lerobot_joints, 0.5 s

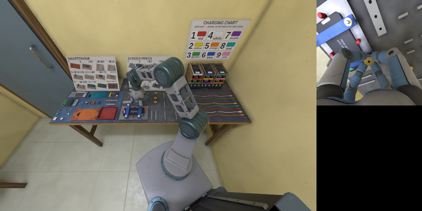R joints 55 -76 33 93 -1 55 119, 551 21 65, -1 0 -100, -12 -99 0, 18, tips 0 -19 157, 18 0 156, 0 19 157, -19 0 157. Torso joints 535. Base. Head -27 52. Camera 8 130 717, 55 -28 -79, -45 -89 0
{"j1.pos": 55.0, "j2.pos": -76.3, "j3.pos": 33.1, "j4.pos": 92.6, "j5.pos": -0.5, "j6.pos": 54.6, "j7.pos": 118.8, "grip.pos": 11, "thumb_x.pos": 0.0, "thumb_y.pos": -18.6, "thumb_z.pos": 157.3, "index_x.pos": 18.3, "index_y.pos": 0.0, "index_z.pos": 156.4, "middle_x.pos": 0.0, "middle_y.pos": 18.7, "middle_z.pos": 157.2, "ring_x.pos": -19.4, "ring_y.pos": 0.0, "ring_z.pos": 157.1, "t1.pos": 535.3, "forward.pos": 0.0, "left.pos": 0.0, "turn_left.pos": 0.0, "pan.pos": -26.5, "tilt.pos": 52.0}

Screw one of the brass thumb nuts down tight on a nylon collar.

{"j1.pos": 53.1, "j2.pos": -74.2, "j3.pos": 31.5, "j4.pos": 94.8, "j5.pos": -0.6, "j6.pos": 53.7, "j7.pos": 171.2, "grip.pos": 2, "thumb_x.pos": 0.0, "thumb_y.pos": -6.3, "thumb_z.pos": 151.5, "index_x.pos": 3.1, "index_y.pos": 0.0, "index_z.pos": 148.8, "middle_x.pos": -1.0, "middle_y.pos": -1.1, "middle_z.pos": 146.4, "ring_x.pos": -1.6, "ring_y.pos": 0.0, "ring_z.pos": 148.3, "t1.pos": 534.7, "forward.pos": 0.1, "left.pos": 0.0, "turn_left.pos": 0.0, "pan.pos": -26.5, "tilt.pos": 52.0}
